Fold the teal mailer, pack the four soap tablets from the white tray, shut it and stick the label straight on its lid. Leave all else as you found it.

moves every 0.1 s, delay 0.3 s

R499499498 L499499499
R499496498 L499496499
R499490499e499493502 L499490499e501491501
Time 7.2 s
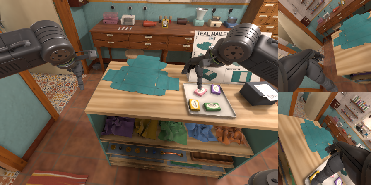C543 R551577350500600500469500595081t513490603i518589604m503589605r489590602l476588586e616558286 L447574346500600500531500405080t513510603i518411604m503410605r489410602l476412586e398535271 E482543

R500482499e499483501 L500482498e500483501
R500476499e500476500 L500476498e500477501
R500477498e500477500 L500478498e500478501
L499485498
hold
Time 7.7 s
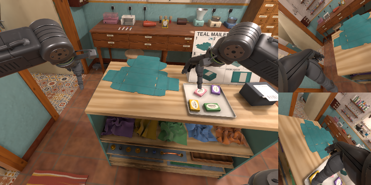C543 R551576350500600500469500595081t513490603i518589604m503589605r489590602l476588586e616558286 L447573346500600500531500405080t513510603i518411604m503410605r489410602l476412586e399535271 E482543

hold
hold
hold
hold
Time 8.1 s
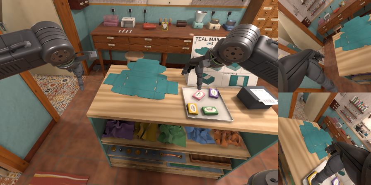C543 R551577350500600500469500595081t513490603i518589604m503589605r489590602l476588586e616558286 L447574346500600500531500405080t513510603i518411604m503410605r489410602l476412586e398535272 E482543

B503501497
B510504489
B521507476
B532511463
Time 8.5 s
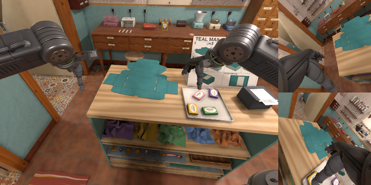C543 R551577350500600500469500595081t513490603i518589604m503589605r489590602l476588586e616558286 L447574346500600500531500405080t513510603i518411604m503410605r489410602l476412586e398535271 E482543

B542514452
B550516444
B555517439
R500499499 B557518436
